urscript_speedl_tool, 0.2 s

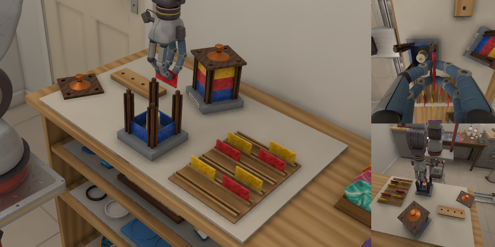R -23 553 1036, 0 100 0, 68 0 73, 0, tips 19 -5 147, 18 10 146, -18 9 146, -18 -7 146. Camera 1624, 3 57 82, 100 -5 0

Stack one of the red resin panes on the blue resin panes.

speedl(in_tool([-0.004, 0.000, 0.033, 0.00, 0.00, -0.13]), a=5)
rq_move(255)
set_thumb([0.000, 0.000, 0.000])
set_index([0.000, 0.000, 0.000])
set_middle([0.000, 0.000, 0.000])
set_ring([0.000, 0.000, 0.000])
